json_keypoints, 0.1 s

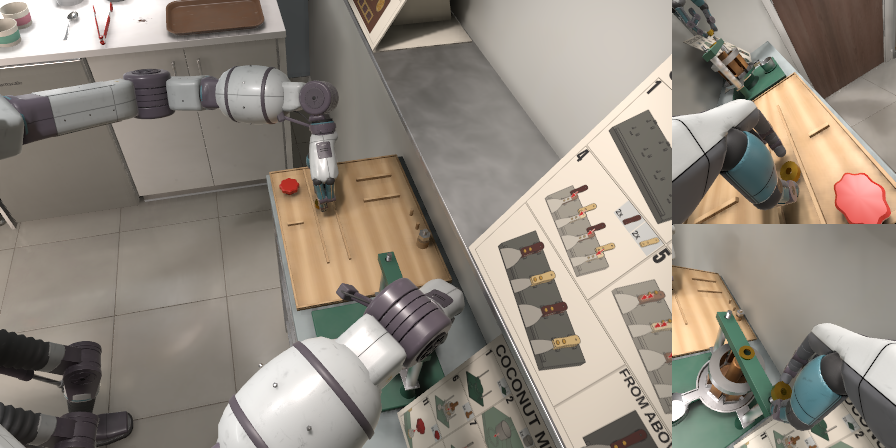R 885 -319 243, 2 1 -100, 82 57 2, 14, tips 22 34 153, 24 80 154, 9 55 78. L 817 214 44, -1 -2 -100, 0 100 -2, 25, tips 21 -26 153, 22 -89 155, 9 -54 93. Base. Camera 633 -705 1027, 16 63 -76, 98 -22 2
{"right": {"points": [883.2, -320.7, 363.1, 871.4, -328.9, 242.8, 899.0, -309.6, 243.5], "thumb": [21.7, 33.5, 153.0], "index": [23.8, 79.9, 154.5], "middle": [8.7, 55.4, 78.3]}, "left": {"points": [818.0, 216.4, 164.0, 817.3, 236.6, 43.6, 817.3, 191.7, 44.4], "thumb": [21.3, -26.2, 153.5], "index": [22.0, -89.0, 154.8], "middle": [8.8, -54.0, 93.0]}, "base": [0.0, 0.0, 0.000]}

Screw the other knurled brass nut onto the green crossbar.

{"right": {"points": [882.3, -320.7, 360.1, 876.0, -325.0, 239.9, 892.4, -313.6, 240.3], "thumb": [22.5, 44.4, 150.0], "index": [25.2, 69.6, 151.6], "middle": [8.7, 54.6, 78.9]}, "left": {"points": [818.0, 216.4, 158.0, 817.3, 236.4, 37.6, 817.3, 191.9, 38.4], "thumb": [21.4, -26.2, 153.5], "index": [21.9, -89.0, 154.8], "middle": [8.7, -53.9, 93.0]}, "base": [0.1, 0.0, 0.000]}
